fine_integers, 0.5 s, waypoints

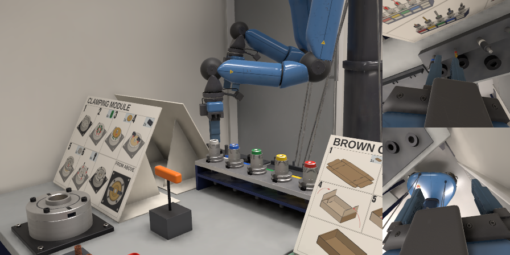R 347 -176 234, 18 3 -98, 20 -98 1, 94. L 450 183 110, 0 1 -100, 6 -100 -1, 20. Base. Camera 557 1497 427, -2 -98 -21, -100 3 -5
34735,-17552,23386,-31006,-3215,-2869,9400,45006,18316,11016,-31283,-865,27,1972,0,0,0

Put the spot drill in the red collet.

34731,-17529,23388,-31001,-3217,-2870,9400,45457,16040,10150,-31412,37,-34,1972,16,-7,-2
